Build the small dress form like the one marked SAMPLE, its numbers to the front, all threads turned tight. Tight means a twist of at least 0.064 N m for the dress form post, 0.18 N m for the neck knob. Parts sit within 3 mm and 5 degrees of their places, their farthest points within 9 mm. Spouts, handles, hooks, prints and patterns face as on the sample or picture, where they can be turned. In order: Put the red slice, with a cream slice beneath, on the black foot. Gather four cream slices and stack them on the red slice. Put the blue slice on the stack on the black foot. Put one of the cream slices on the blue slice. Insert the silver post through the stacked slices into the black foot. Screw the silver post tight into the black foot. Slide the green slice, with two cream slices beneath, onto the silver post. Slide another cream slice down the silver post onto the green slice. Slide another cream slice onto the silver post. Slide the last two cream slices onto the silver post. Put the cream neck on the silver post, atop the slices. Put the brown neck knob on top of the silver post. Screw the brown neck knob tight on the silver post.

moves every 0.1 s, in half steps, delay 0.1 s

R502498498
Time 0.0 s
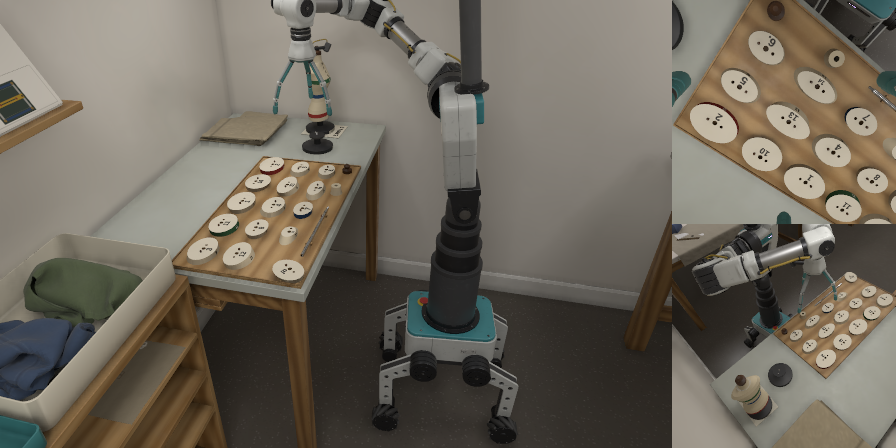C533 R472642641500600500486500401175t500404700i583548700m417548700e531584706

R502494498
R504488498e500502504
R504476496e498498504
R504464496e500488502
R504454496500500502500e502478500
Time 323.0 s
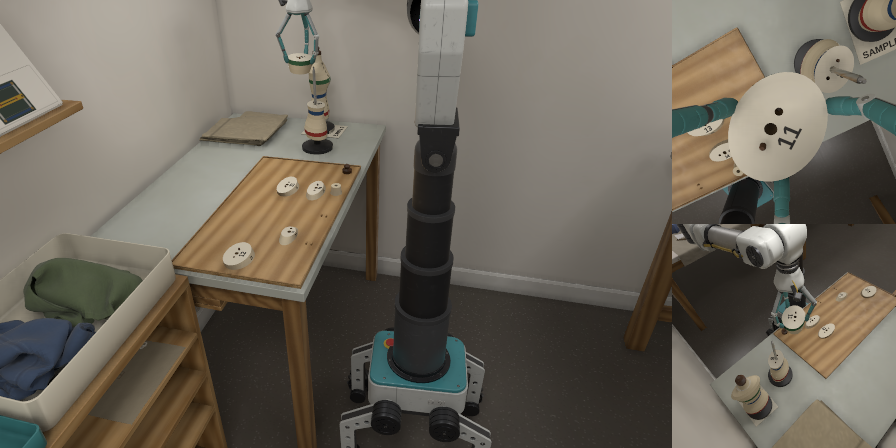C533 R469619691500600501596500529084t500449699i542522699m459521699e557558682

hold
hold
R502496494
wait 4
R515494521
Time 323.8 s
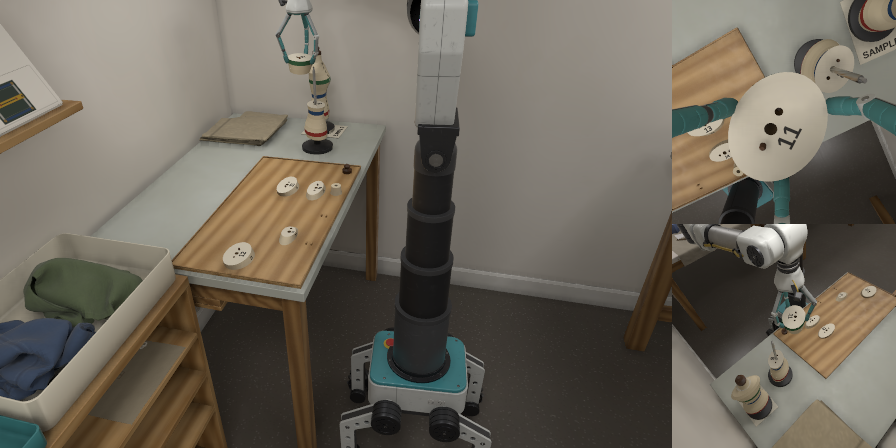C533 R469619691500600501596500529084t500449699i542522699m459521699e557558682

R527494548500502500500
R541492575
R548492589
R548492593500502500500
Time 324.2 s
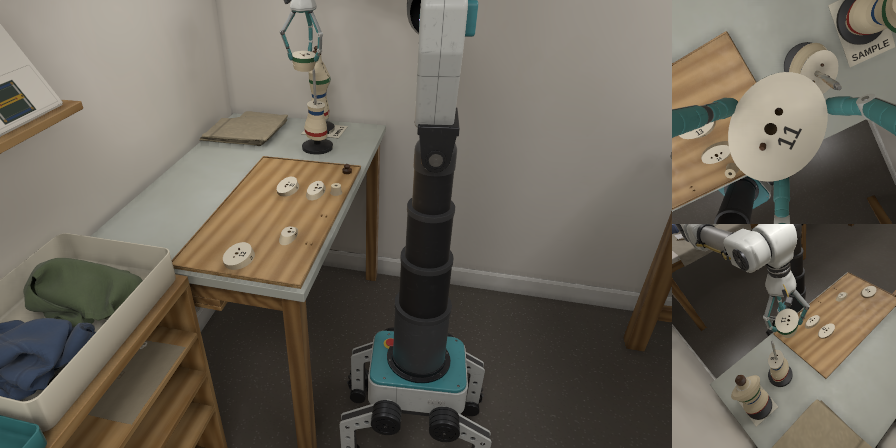C533 R473618699500600501596500528084t500449699i542522699m459521699e559558682

R546496589m518484496
R534506566
R523516539
R513520515
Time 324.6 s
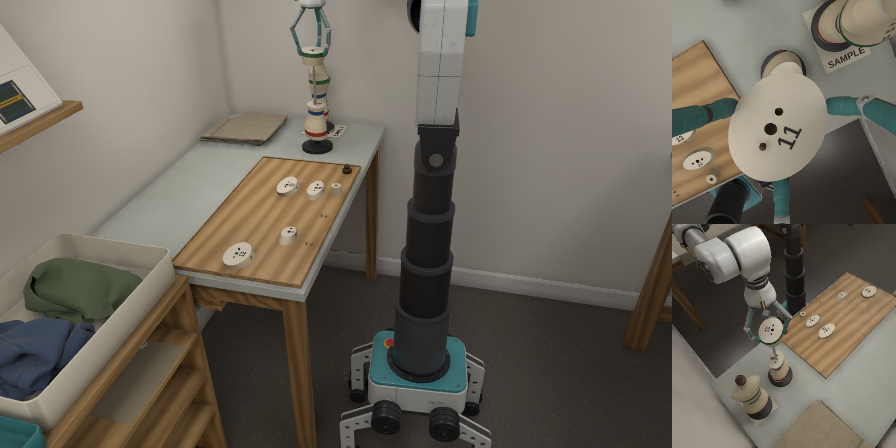C533 R480619714500600500596500528084t500449699i542522699m459521699e563557682

R506520504502502500500
R504520498
R502520496
R502520496
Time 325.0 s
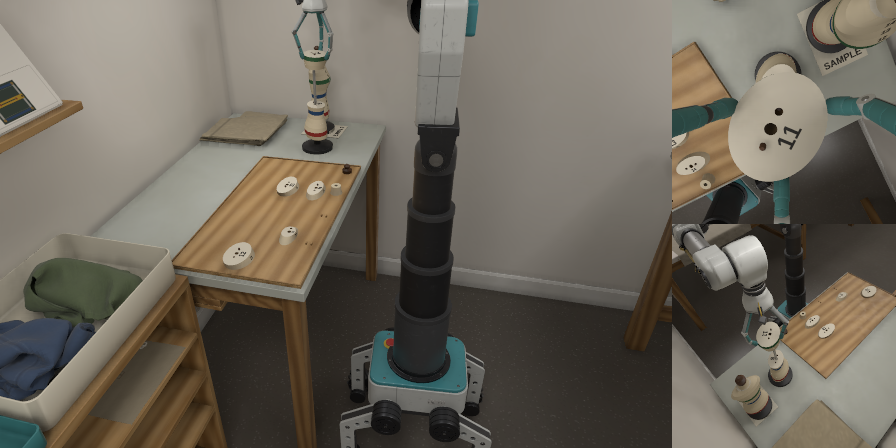C533 R480623715501600501596499527084t500449699i542522699m459521699e564557682

R502518496
R502512496
hold
hold
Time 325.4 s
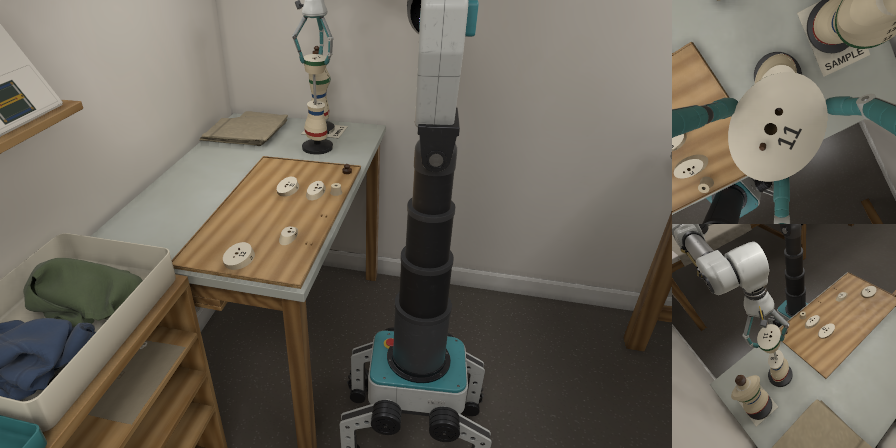C533 R480626715501600501596499527084t500449699i542522699m459521699e564557682

hold
hold
R502510498
R502522498
R502522496
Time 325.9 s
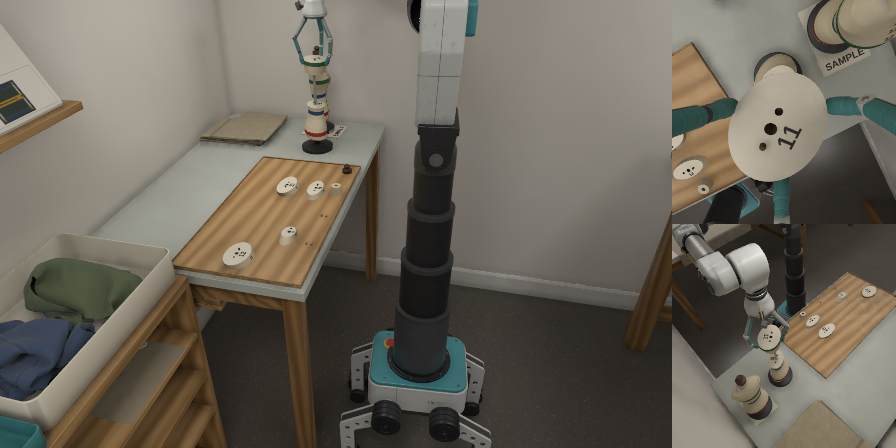C533 R480628715501600501596499527084t500449699i542522699m459521699e564557682

R502512496
hold
hold
hold
hold
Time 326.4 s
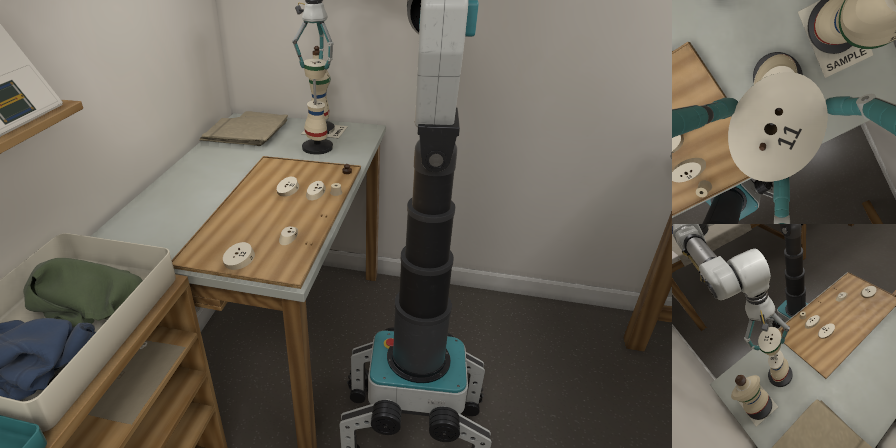C533 R480630715501600501596499527084t500449699i542522699m459521699e564558682

R502510496
R502522496
R502522498
R502512498
hold
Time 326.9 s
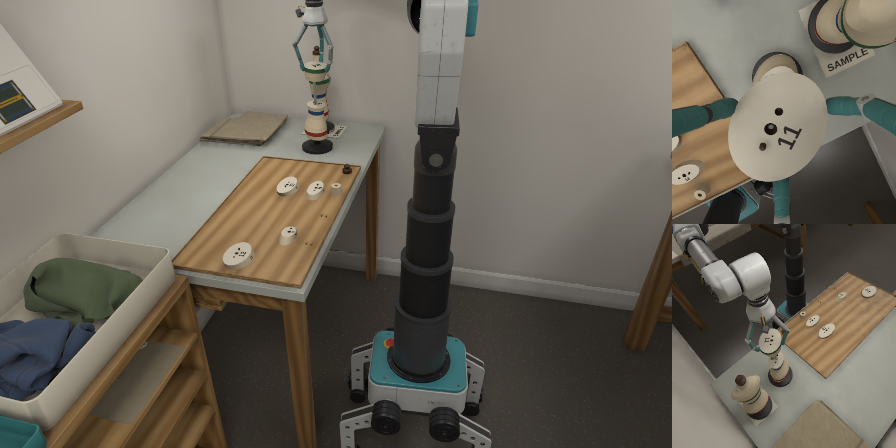C533 R480633715501600501596499527084t500449699i542522699m459521699e564558682

hold
R502496496
hold
R502508496
R502530496
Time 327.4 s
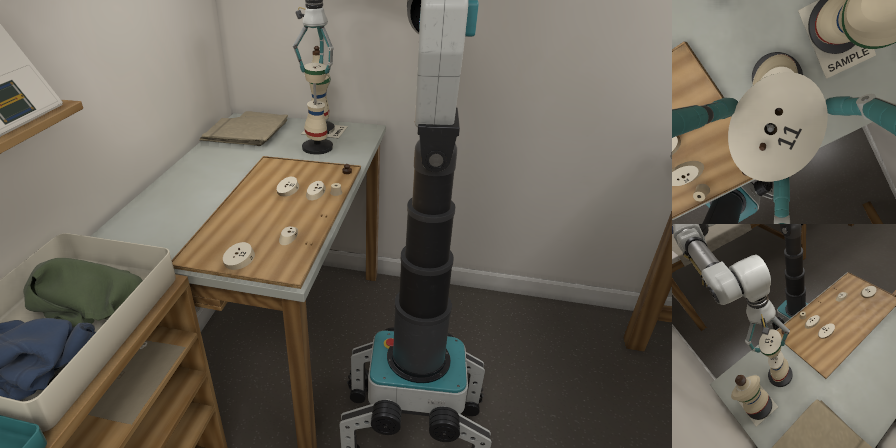C533 R480634715501600501596499527084t500449699i542522699m459521699e564558682

R502552496
R502566496
R502572496
R502572496
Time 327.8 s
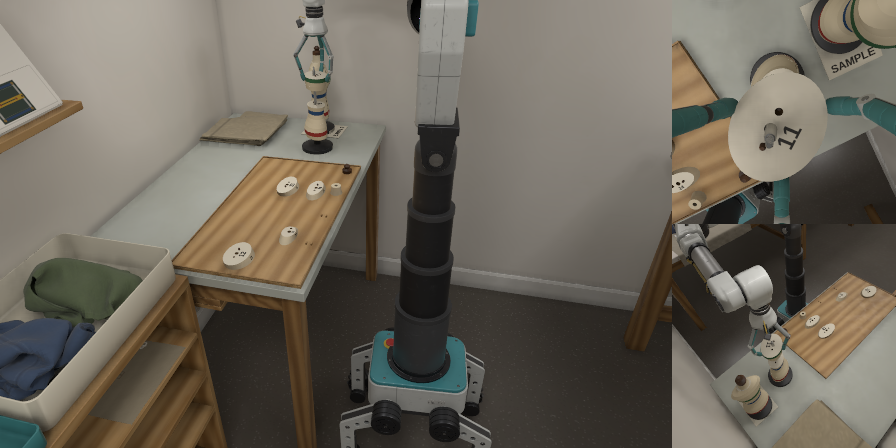C533 R480644714501600501596499527084t500449699i542522699m459521699e563560682

R504564498
R504550498
R504534498
R502522496
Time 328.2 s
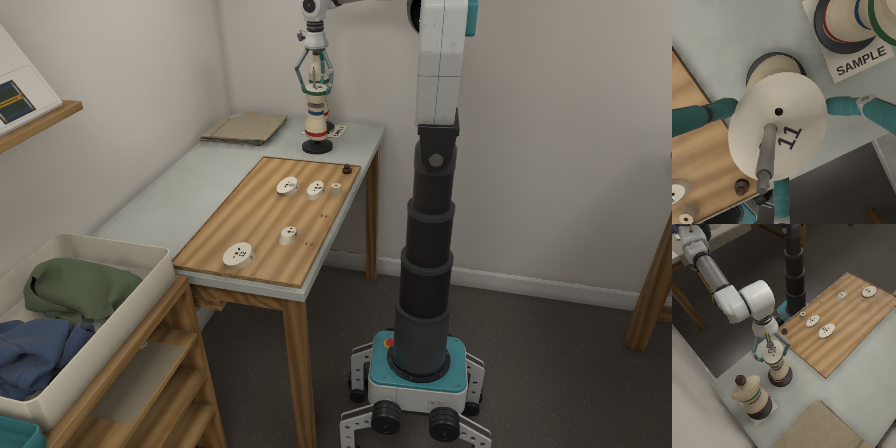C533 R480654715501600501596499527084t500449699i542522699m459521699e562562682

R502514496
hold
R502500496
hold
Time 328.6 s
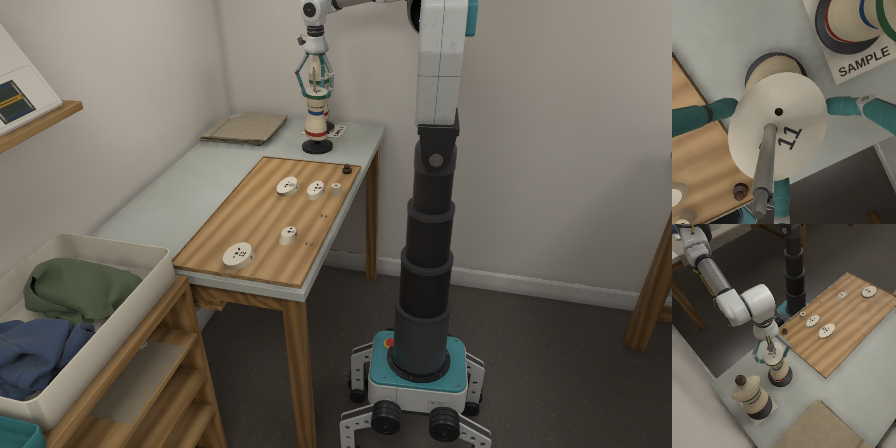C533 R480656715501600501596499527084t500449699i542522699m459521699e562562682

hold
R502502496t500532495i472478494m526479494
R502508496t500534494i470477492m528478493
R502514496t500532494
R502518498t500531495i470476492
hold
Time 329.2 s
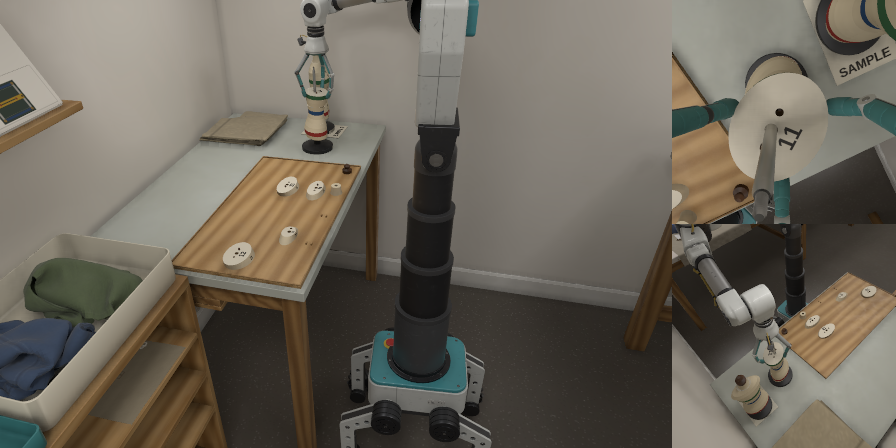C533 R480657714500600501596500527083t500450698i542522699m459522699e562562682

hold
hold
R504504498t500523497i477481495m521483496
R504498496t500508499i492494499m507494499
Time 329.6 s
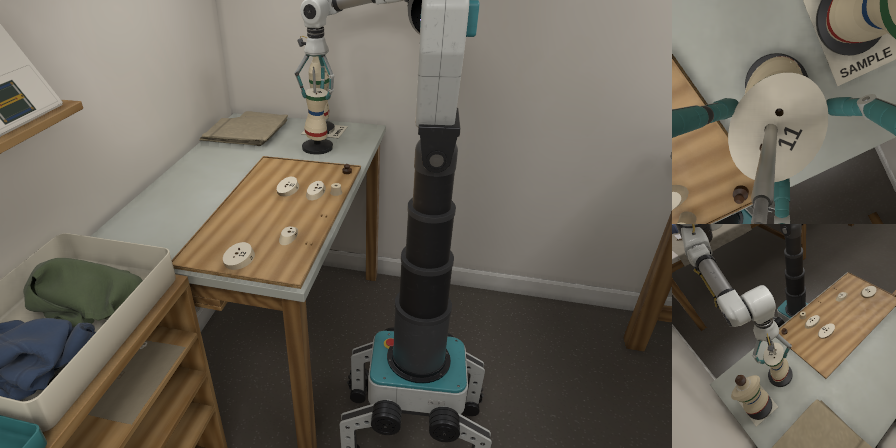C533 R480657714500600501596500527083t500450699i542522699m459522699e561563682

Rt500499500i501500500m499500500
Rt500499500i501501500m499501500
Rt500499500i501501500m498501500
Rt500499500i501501500m498501500
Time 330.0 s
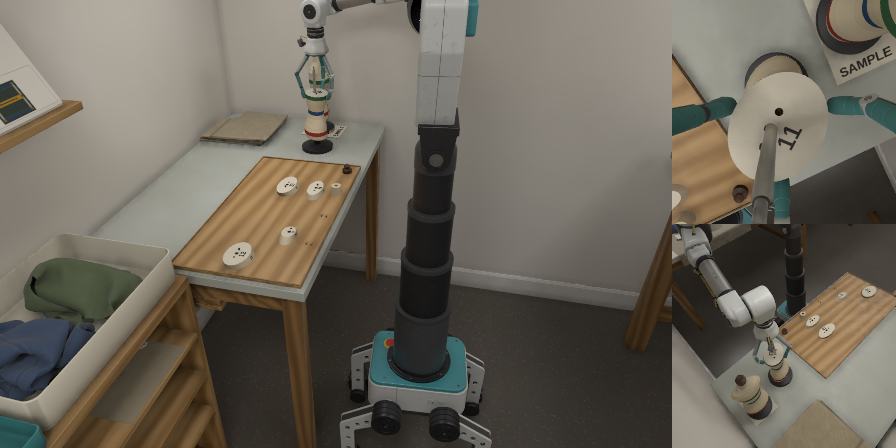C533 R480658714501600501596499527089t500446698i544524699m457523699e561562682

R502496498t500496500i504503500m495503500
Rt500496501m496504501
Rt500498501
Rt500502500m499502500
Rt500502501
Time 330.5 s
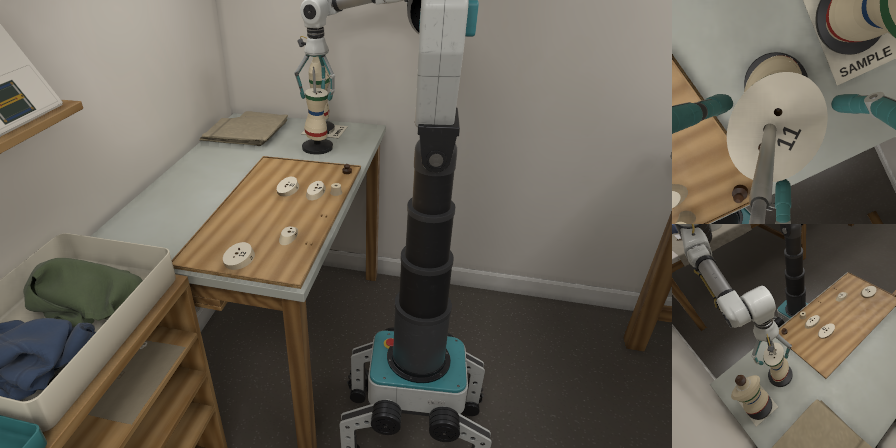C533 R480658715501600501596499527097t500445700i548527699m452527699e561562682

Ri500501501
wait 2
Rt500500499
hold
R502480496
R502450496
R502414496
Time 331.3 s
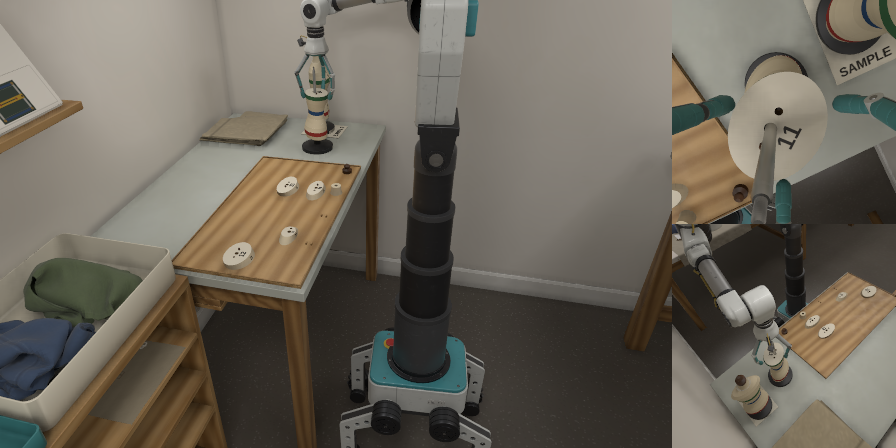C533 R480655714501600501596499527098t500445699i548527700m452527699e562562682

R502386496
R504368498
R504360498
R499374478498498498500t500495500i505503499m495503500
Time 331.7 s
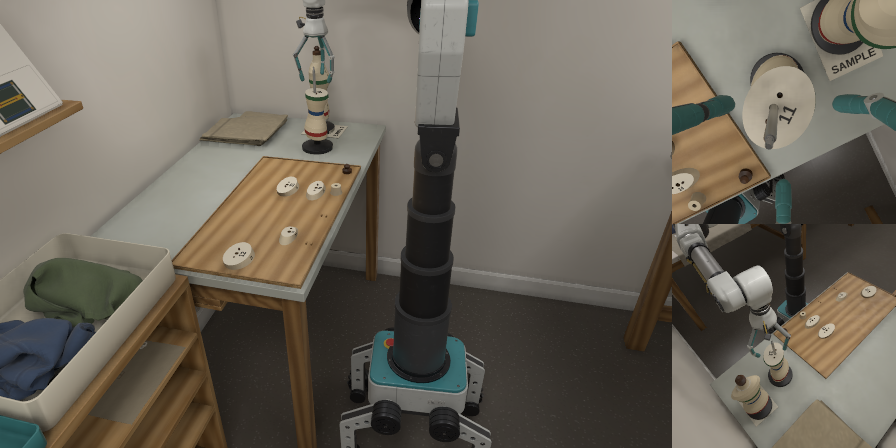C533 R480636715500600501596500527098t500445699i548527700m452527699e564558682

R488402447498496498500t500489500i509506499m491506500
R480436411498492496500t500485500i513508500m487508500
R472466384498490496500t500489500i510506500m490506500
R469488368496490496500
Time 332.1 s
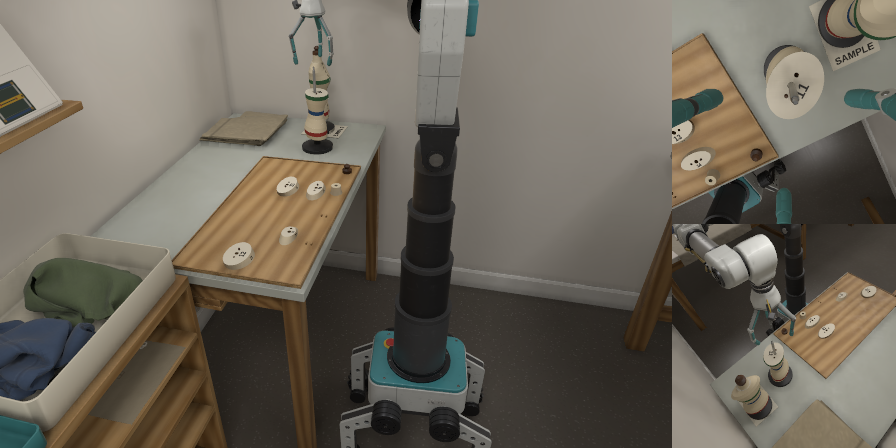C533 R477623703501600500595499530128t500429699i561535700m439535699e563558682

R467502362496490496500i502501500
R469514360496490494500
R469524360496488494500
R469534364496488494500
